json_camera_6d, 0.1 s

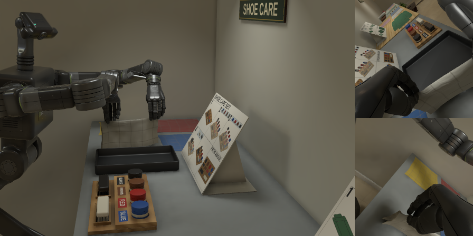R -297 10 1759, -1 96 29, -15 -28 95, 0, tips 15 39 124, 21 53 125, 4 53 125, -12 48 122, -27 49 109. L -110 -6 1783, -1 97 24, -15 -24 96, 0, tips 16 -48 120, 20 -60 125, 4 -56 124, -12 -54 122, -28 -55 109. Base. Camera 602, 0 -97 -25
{"right": {"position": [-0.297, 0.010, 1.759], "rotation": [-0.988, 0.038, -0.148, -0.153, -0.285, 0.946], "gripper": 0.000, "thumb": [0.015, 0.039, 0.124], "index": [0.021, 0.053, 0.125], "middle": [0.004, 0.053, 0.125], "ring": [-0.012, 0.048, 0.122], "little": [-0.027, 0.049, 0.109]}, "left": {"position": [-0.110, -0.006, 1.783], "rotation": [-0.989, 0.031, -0.142, -0.145, -0.243, 0.959], "gripper": 0.000, "thumb": [0.016, -0.048, 0.120], "index": [0.020, -0.060, 0.125], "middle": [0.004, -0.056, 0.124], "ring": [-0.012, -0.054, 0.122], "little": [-0.028, -0.055, 0.109]}, "base": [0.000, 0.000, 0.000]}

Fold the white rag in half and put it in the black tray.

{"right": {"position": [-0.289, 0.016, 1.735], "rotation": [-0.987, 0.039, -0.153, -0.158, -0.283, 0.946], "gripper": 0.000, "thumb": [0.015, 0.041, 0.124], "index": [0.021, 0.052, 0.125], "middle": [0.004, 0.053, 0.125], "ring": [-0.012, 0.048, 0.122], "little": [-0.027, 0.049, 0.109]}, "left": {"position": [-0.102, 0.000, 1.758], "rotation": [-0.988, 0.034, -0.147, -0.151, -0.241, 0.959], "gripper": 0.000, "thumb": [0.019, -0.071, 0.107], "index": [0.020, -0.041, 0.117], "middle": [0.005, -0.049, 0.121], "ring": [-0.012, -0.054, 0.122], "little": [-0.028, -0.055, 0.109]}, "base": [0.000, 0.000, 0.000]}
